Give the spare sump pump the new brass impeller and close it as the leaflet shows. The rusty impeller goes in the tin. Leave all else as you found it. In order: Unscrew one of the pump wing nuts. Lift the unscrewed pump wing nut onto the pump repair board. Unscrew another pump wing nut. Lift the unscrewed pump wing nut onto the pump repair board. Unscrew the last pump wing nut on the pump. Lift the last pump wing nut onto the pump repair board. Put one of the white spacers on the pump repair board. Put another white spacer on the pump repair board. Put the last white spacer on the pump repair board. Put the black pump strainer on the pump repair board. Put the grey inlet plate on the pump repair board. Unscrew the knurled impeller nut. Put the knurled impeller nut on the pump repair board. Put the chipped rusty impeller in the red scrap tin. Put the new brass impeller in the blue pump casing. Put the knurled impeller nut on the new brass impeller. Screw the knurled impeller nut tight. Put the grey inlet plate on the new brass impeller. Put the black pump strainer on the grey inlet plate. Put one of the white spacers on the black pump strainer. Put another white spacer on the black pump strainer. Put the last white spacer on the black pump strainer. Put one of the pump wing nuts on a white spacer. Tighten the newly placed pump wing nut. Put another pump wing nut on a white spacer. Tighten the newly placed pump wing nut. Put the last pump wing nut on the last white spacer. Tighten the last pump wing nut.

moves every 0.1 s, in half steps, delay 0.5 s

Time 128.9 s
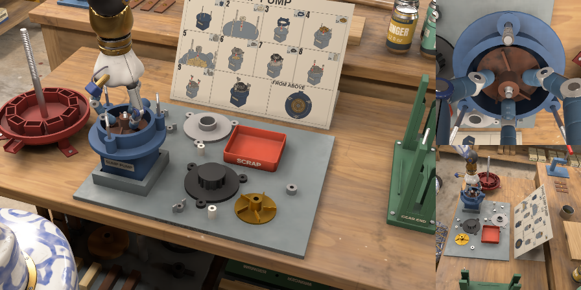C538 R456644453500600500435500576035t500474646i522513646m478513647e432532392

Rt500509496i488493493m513493493
hold
R500490500
R500480500
R500472500
R500462500t500509496i487492493m514493493
R500436500t500511495i485491492m516492492
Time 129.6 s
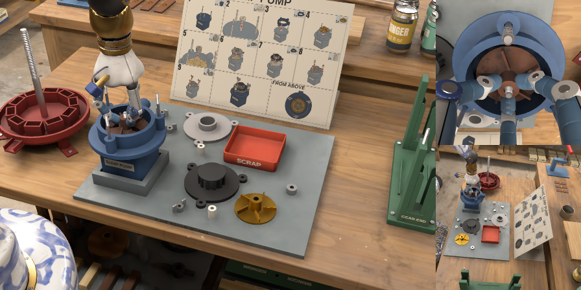C538 R456644453500600500435500576018t500483645i515509646m485508646e432532392

R501414498t500513494i483490490m517490490
R507414499t500514493i482490489m518490489
R520430504
R550460513
R578484519
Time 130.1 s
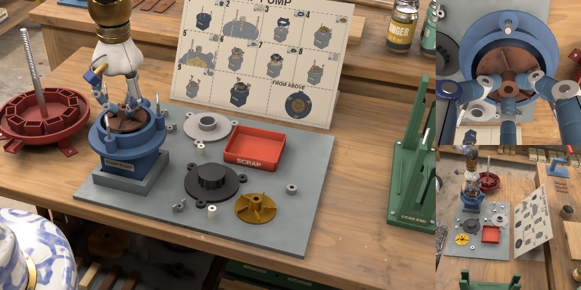C538 R456636453500600500435500576018t500483645i515508645m486508646e430531389

R595496521
R601498522
R604500521
R603502523
R603508523
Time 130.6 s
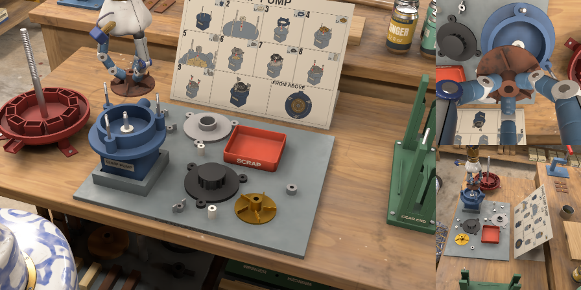C538 R464619455500600500435500576017t500483645i515508645m486508646e429529384

R601516522
R597530522
R591546521
R578562519
R566576517
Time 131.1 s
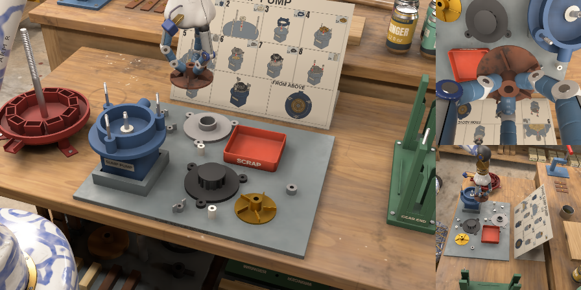C538 R492619462499600500435500576017t500483645i515508645m486508646e443538396

R551590511
R534598509
R520600506
R510598503
R502578501
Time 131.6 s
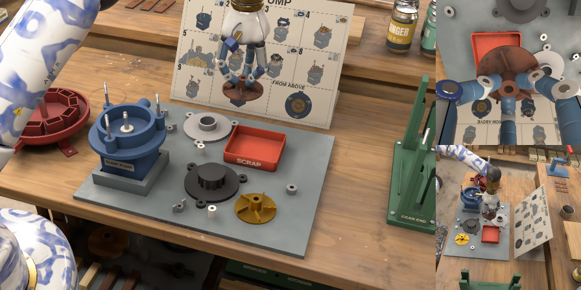C538 R516632467499600499435500576017t500483645i515508645m486508646e460555407

R497554501
R497526501
hold
hold
hold
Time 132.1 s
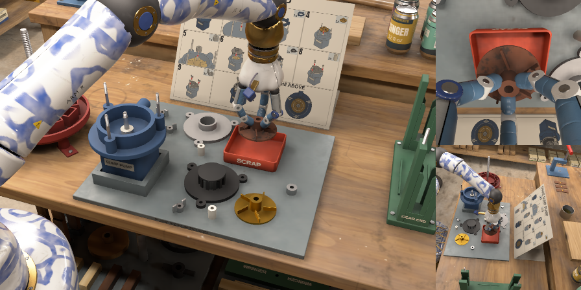C538 R523659469499600500435500576017t500483645i515508645m486508646e469571413

R499498502
R498500504
R497504505
R498506504
R500508500
R498510499
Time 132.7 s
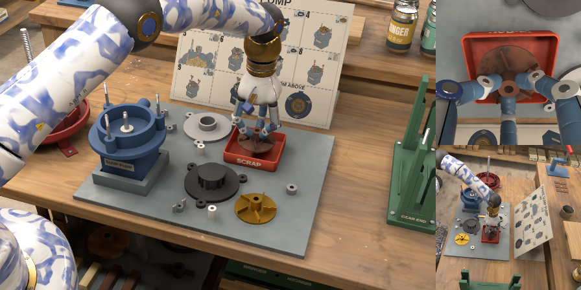C538 R523664469500600500435500576017t500483645i515508645m486508646e470573414

R498510499
R500508500
R501508498
R500508500
R500508500
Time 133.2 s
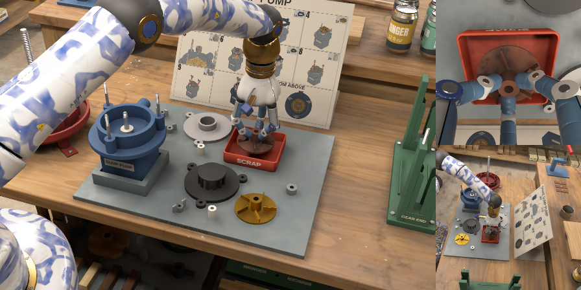C538 R523666470500600500435500576017t500483645i515508645m486508646e470575414

R500508500
R498508499
R498510499
R500510500t501513493i481491489
R500508500
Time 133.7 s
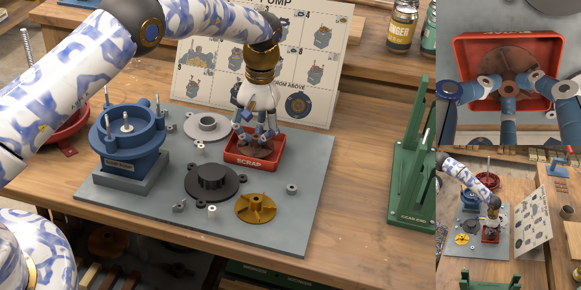C538 R523669470500600500435500576017t500483645i515508645m486508646e470576415

R500506500
R500498500
hold
hold
hold
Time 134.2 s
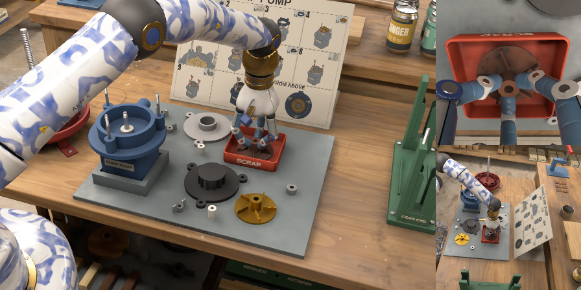C538 R522672470500600500435500576017t500483645i515508645m486508646e470578415

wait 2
R498498499t501511495i484491491m515491491
Rt500505498i493496497m506496497
Rt500499500i501500500m500501500
Ri501501500m499501500
Rt500499500i501501500m499501500
Rt500498500i501501500m499501500
